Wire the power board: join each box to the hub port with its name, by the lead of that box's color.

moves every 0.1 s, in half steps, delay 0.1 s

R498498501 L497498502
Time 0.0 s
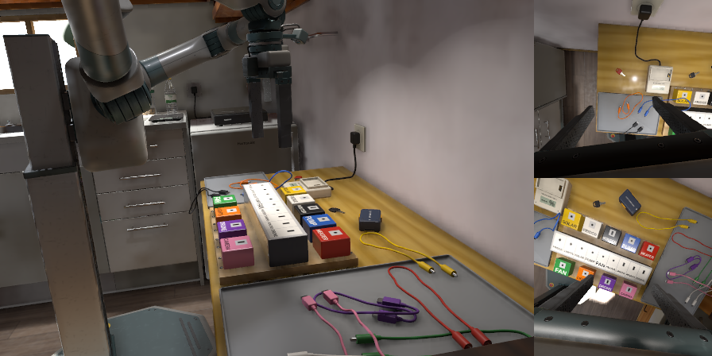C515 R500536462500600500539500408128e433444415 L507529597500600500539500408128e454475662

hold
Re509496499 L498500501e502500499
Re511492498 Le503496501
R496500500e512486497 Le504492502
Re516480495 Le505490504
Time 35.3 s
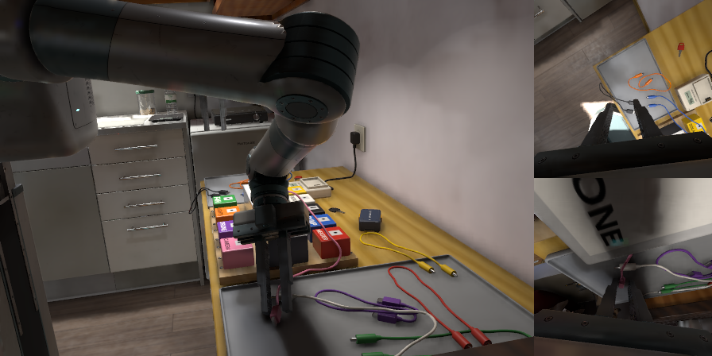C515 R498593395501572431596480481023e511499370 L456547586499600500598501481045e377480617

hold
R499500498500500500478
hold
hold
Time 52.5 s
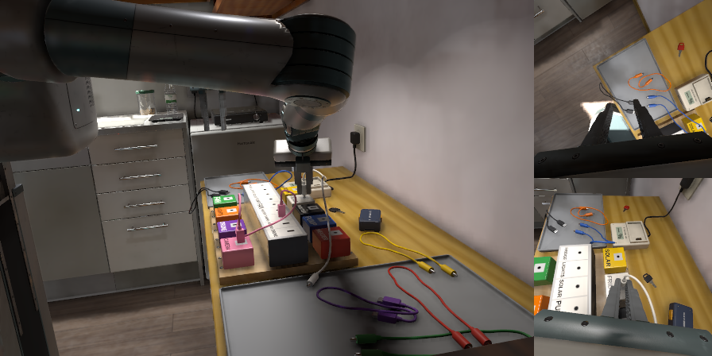C515 R519578507505579561600500491011e513498385 L456547586499600500598501481045e377480617

hold
R497512499
hold
hold
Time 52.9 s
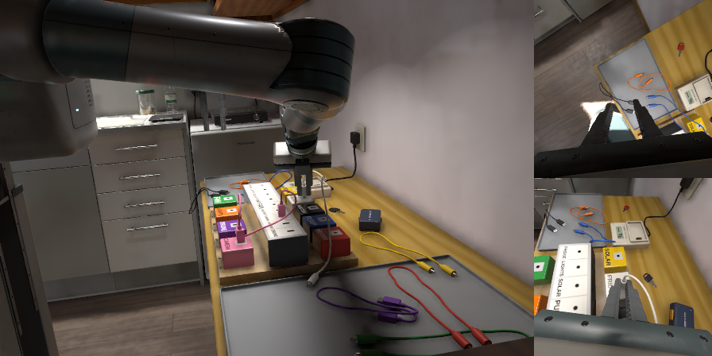C515 R519579507506578562600500491011e513499385 L456547586500600500598500481045e377480617

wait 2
R499512498
R499514498
R497516499
R497518499
R497518499
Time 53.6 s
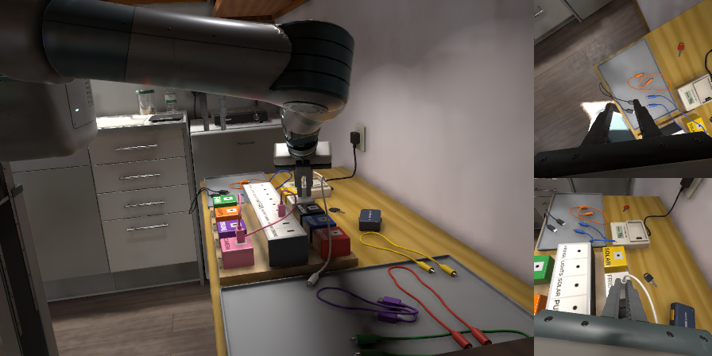C515 R519579507505578562600500491011e512499385 L456547586500600500598500481045e377480617

R497518499
hold
R499518498
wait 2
R499512498
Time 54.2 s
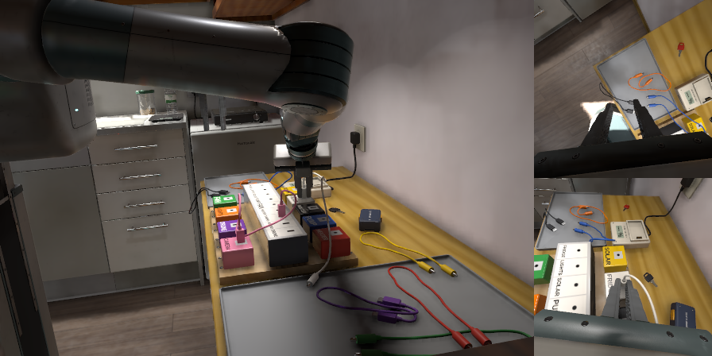C515 R519580507505578562600500491011e512500385 L456547586500600500598500481045e377480617

R499506498
R499500498
R497496499
hold
R497494499
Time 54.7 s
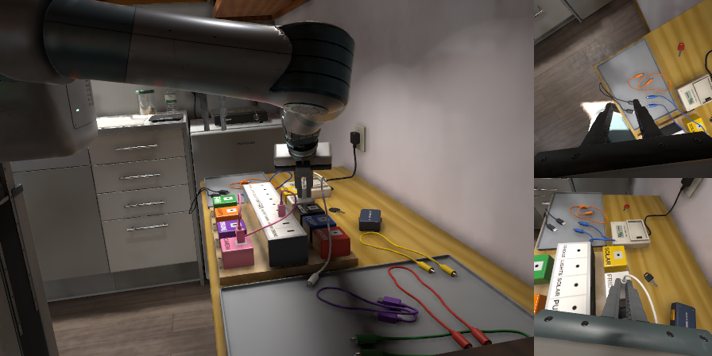C515 R519580507505579562600501491011e512500385 L456547586499600500598501481045e377480617

hold
hold
R499494498502500499514
hold
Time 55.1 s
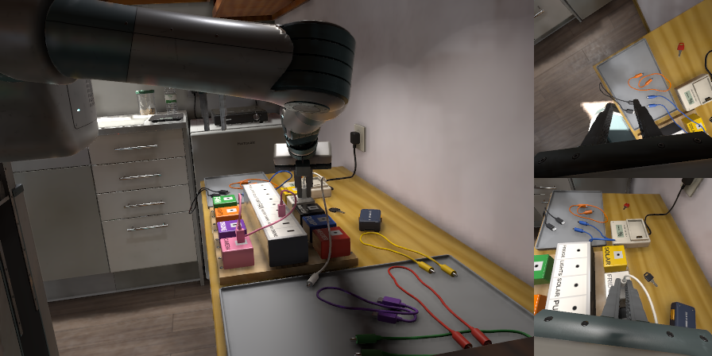C515 R519580507505579561600500491011e513499385 L456547586499600500598501481045e377480617

hold
R498500497500500500500
hold
hold
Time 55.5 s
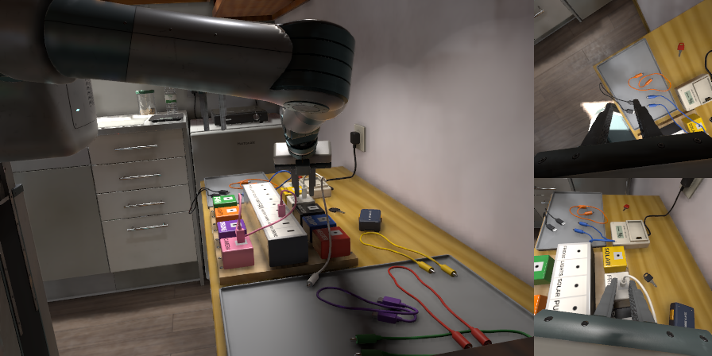C515 R520579507506579561600500491025e512499385 L456547586500600500598500481045e377480617

hold
hold
R496476481
R495454464e503462466
R494428448
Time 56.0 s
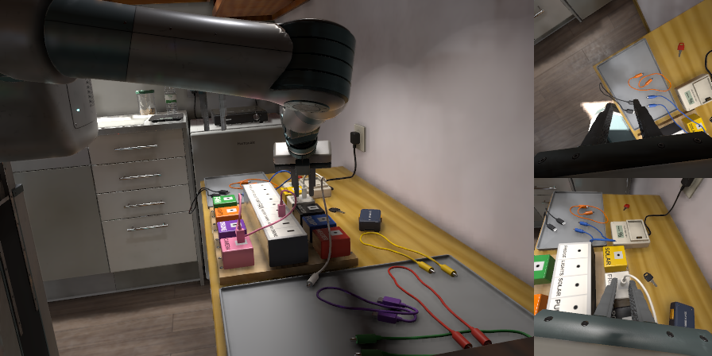C515 R519578506505579561600500491025e513499385 L456547586499600500598501481045e377480617

R493414441498500501500
R494398450493502504500
R495386456486502508500
R494386450473506514500
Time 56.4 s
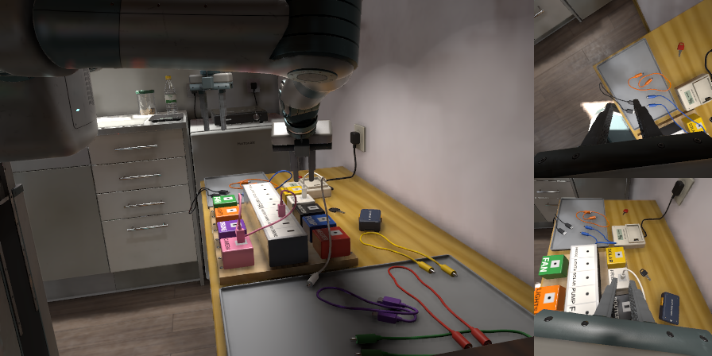C515 R519564498505580560600501490025e513489376 L456547586499600500598501481045e377480617

R493398430463508520500e498384504
R488430395452510524500e493398497
R489464365445512526500e491422489
R486490345444512527500e490442483
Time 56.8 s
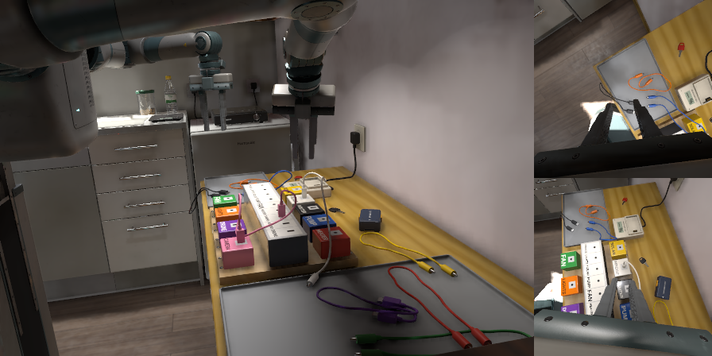C515 R518549483498592539598509483025e512468374 L456547586499600500598500481045e377480617

R488502335441514526500e491454485
R488506332440514524500e491460485
R488506332439516523500e492466491
R488508332438516521500e493472497
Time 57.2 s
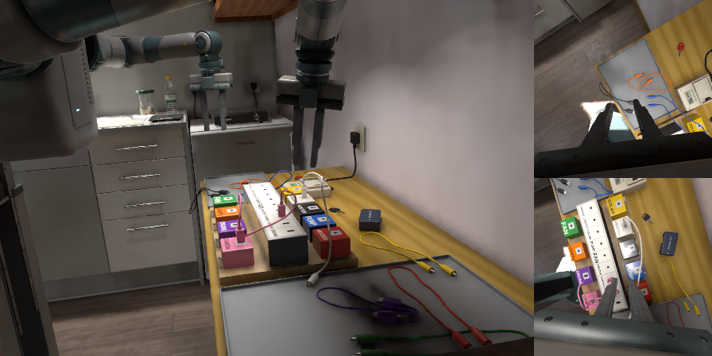C515 R517550460488599513595515473025e511463371 L456547586499600500598501481045e377480617

R488512332437516519503e497480502
R490530338436516517500e503496517
R491552352435514516507
R492584381438512514500
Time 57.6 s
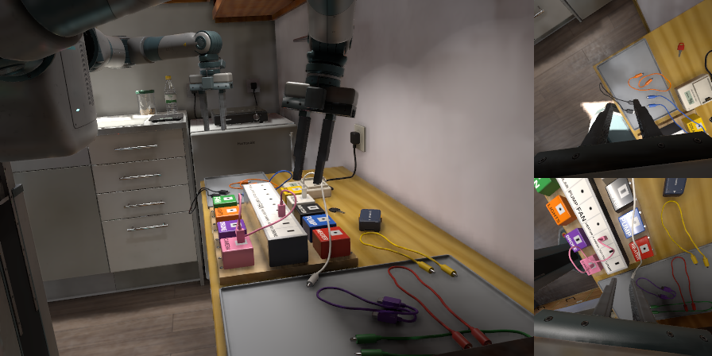C515 R515553435478596481591513460036e510459369 L456547586500600500598500481045e377480617

R493610414443512511507
R497628448451510508500
R497634472461508505504e520604600
R497620488470504504500
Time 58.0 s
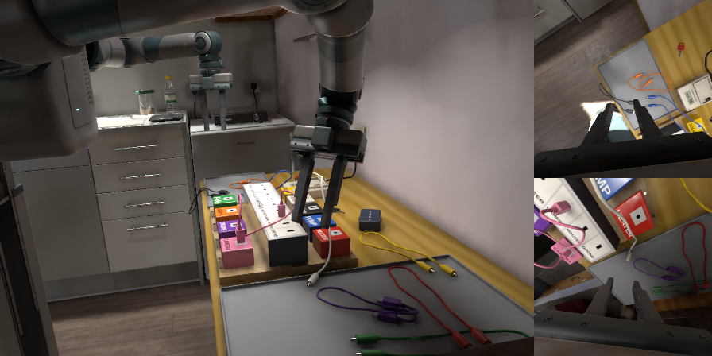C515 R514573421469583453587505451046e514473383 L456547586499600500598501481045e377480617

R496598493478502502500
R498562497
R498532497
R499510498499500498500
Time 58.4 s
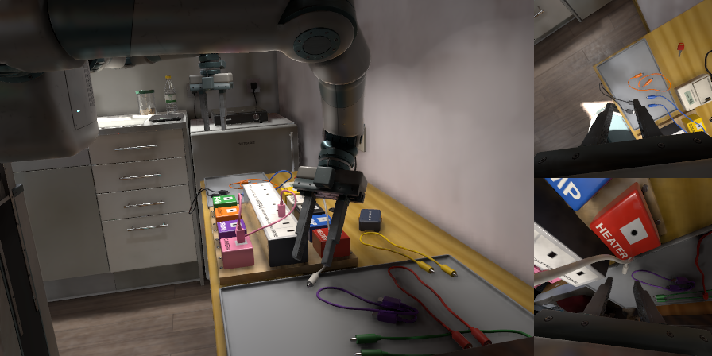C515 R514585421467577446586501449046e514482391 L456547586500600500598500481045e377481617

hold
hold
R499512498500500500472
R499526498e499530505
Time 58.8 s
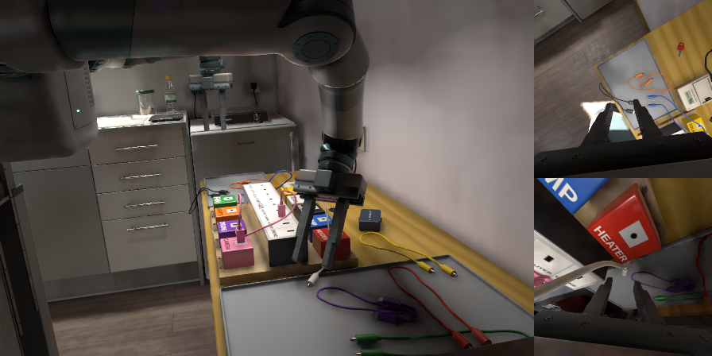C515 R514586421468577446586500449044e514483392 L456547586500600500598500481045e377481617

R499534498e499546505
R499532498e497546499
R498522497e498534501
R498510497499500498500e498520501
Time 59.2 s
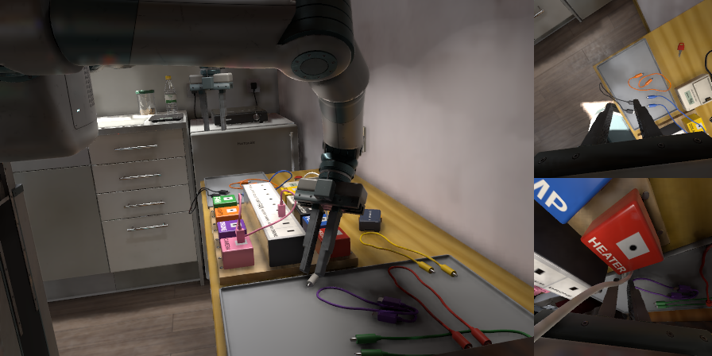C515 R514591421467577445586501449018e514488392 L456547586499600500598501481045e377480617

Re499510503
hold
hold
R499498498500500500482
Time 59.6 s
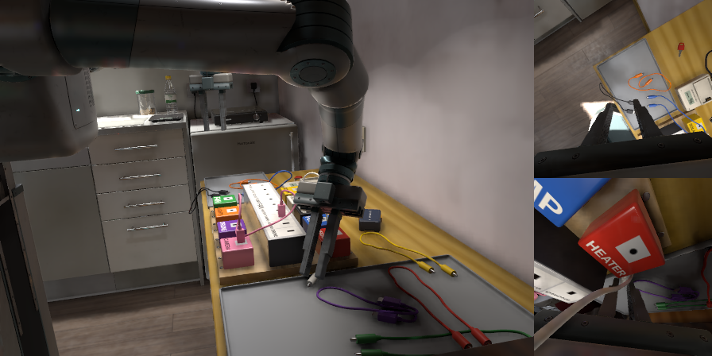C515 R514592421468577445586500449018e514491391 L456547586499600500598501481045e377480617

hold
hold
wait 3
R501496495
R507494491
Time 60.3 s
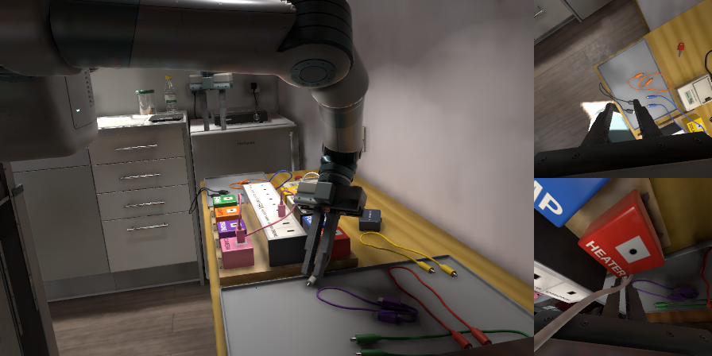C515 R514592421468577445586500449011e514491391 L456547586499600500598501481045e377480617

R512496488
R513500490
R509502492
R504502495500500500510
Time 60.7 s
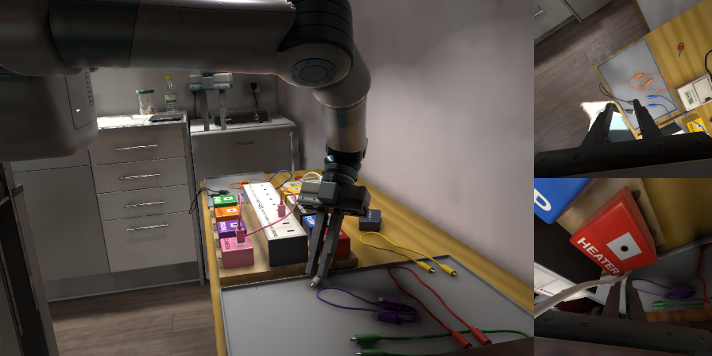C515 R516591419468577445586500449011e514490391 L456547586500600500598501481045e377480617

R501500497500500500507
hold
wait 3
R499504498
R499506498
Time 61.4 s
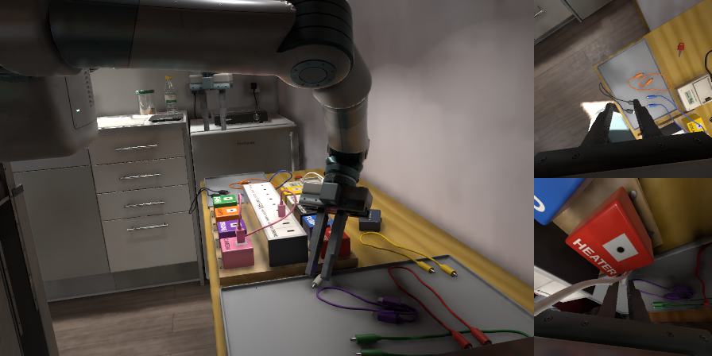C515 R517592419468577445586500449018e514491391 L456547586499600500598501481045e377480617

R498508497
R498504497
hold
hold
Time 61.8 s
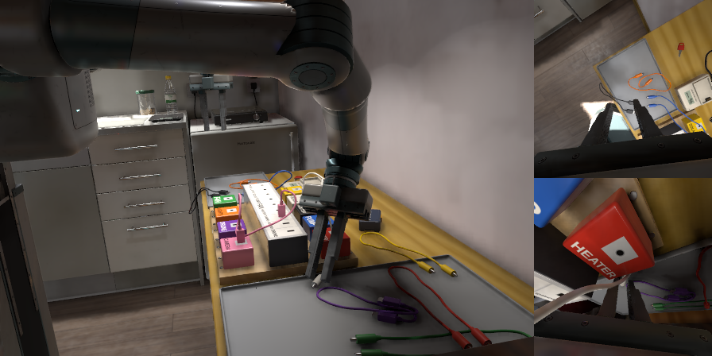C515 R517593419468577445586500449018e514492391 L456547586499600500598501481045e377480617

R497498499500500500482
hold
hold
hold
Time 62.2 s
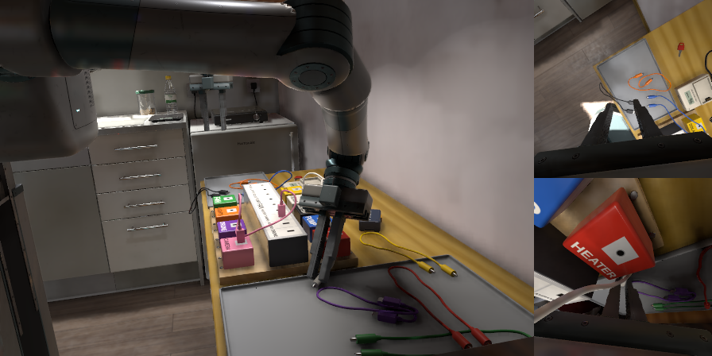C515 R516593419468577445586500449011e514492391 L456547586499600500598501481045e377480617

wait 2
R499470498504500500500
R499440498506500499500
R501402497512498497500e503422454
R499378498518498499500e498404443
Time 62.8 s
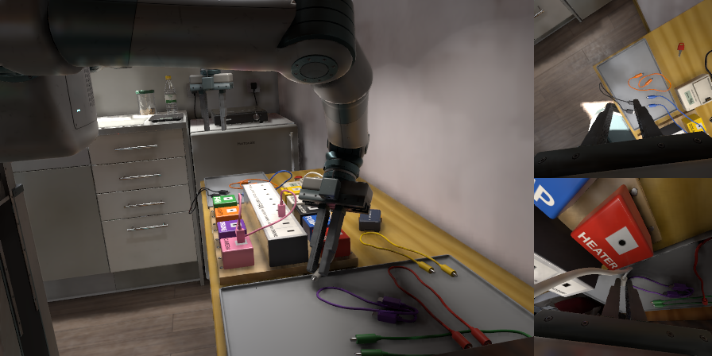C515 R517588419468578446586500449012e514489389 L456547586499600500598501481045e377480617

R498362504524496497500
R496360512528496497500
R489368537535494496500
R482384564540492493500
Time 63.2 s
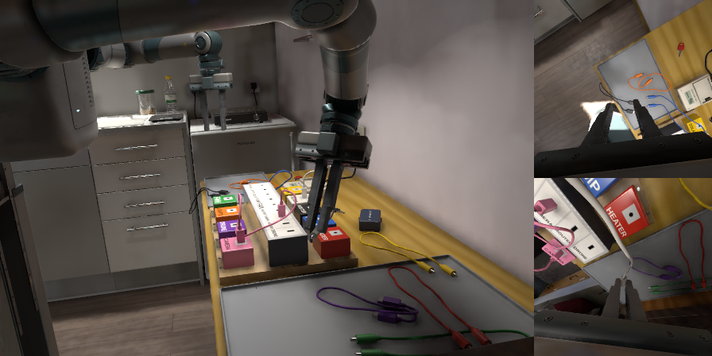C515 R516567420471585457587505452011e513473378 L456547586499600500598501481045e377481617

R475412599544490492500e489448478
R467442624548490490500e495472496
R465468640548490490500e501490513
R463482648549490489500e504504519
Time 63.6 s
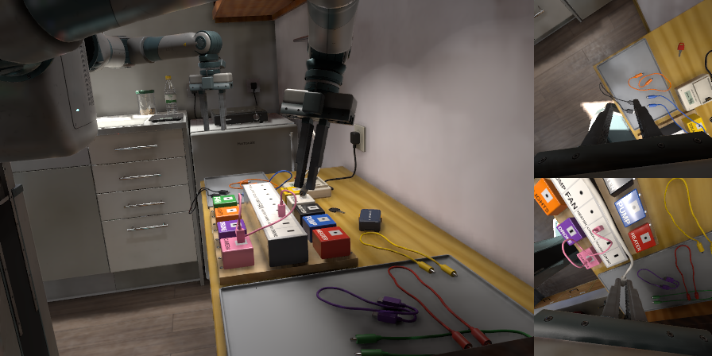C515 R512553439478596480591512460011e511463373 L456547586499600500598501481045e377480617

R464488650548490487500e506512526
R463490653550490486500e508518533
R461492654550490486500e508520537
R461492654549490485500
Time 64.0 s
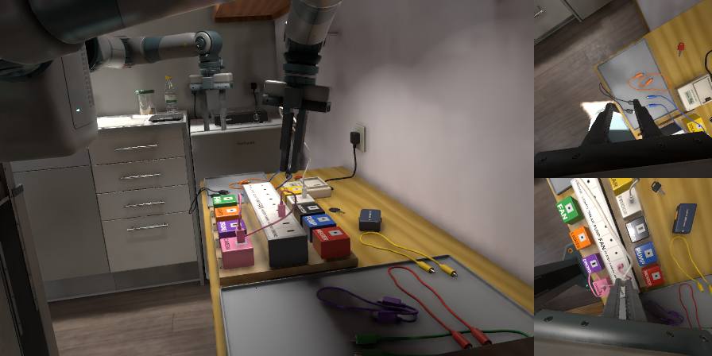C515 R507551461485599502593515468011e512464376 L456547586499600500598501481045e377480617

R461492654549490485500
R463490653548490483500
R463492653548490483500
R463492653547490481500e507536559
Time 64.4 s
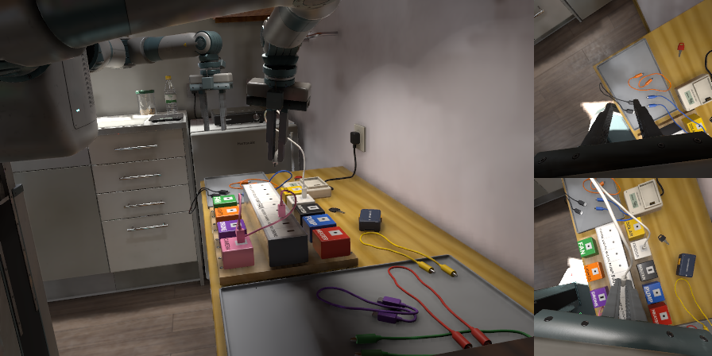C515 R501550485493596526596514477011e513467383 L456547586499600500598501481045e377480617

R463492653549490480500e504540570
R464494650548490478500
R466514642548490478500
R467540624547492477500
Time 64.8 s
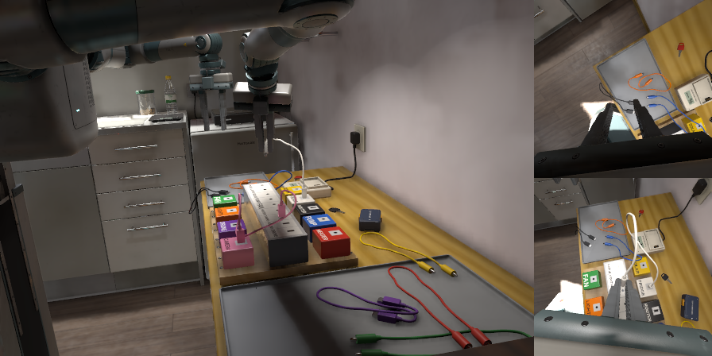C515 R496549510500587550599508485011e514473393 L456547586500600500598500481045e377480617

R476576589542492480500
R483604550535494484500
R492610519523496488500
R497598502515498494500
